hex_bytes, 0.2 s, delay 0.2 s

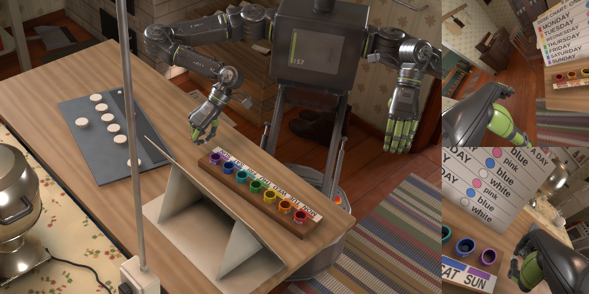R -7 1182 1335, -3 100 -2, -77 -4 -64, 2, tips 18 34 107, 19 56 108, 6 45 66, -10 42 59, -22 41 53. L 493 977 1163, 0 100 0, 26 0 96, 96, tips 15 12 123, 21 -106 124, 4 -106 125, -13 -107 122, -28 -104 102. Base. Camera 1262, 3 67 74, 100 -4 0

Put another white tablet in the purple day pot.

88C7E17FB800800800FFF8008008008008008008008008008008008008008008008028047FE800800800000800800800800800800800800800800800800800800800800800800
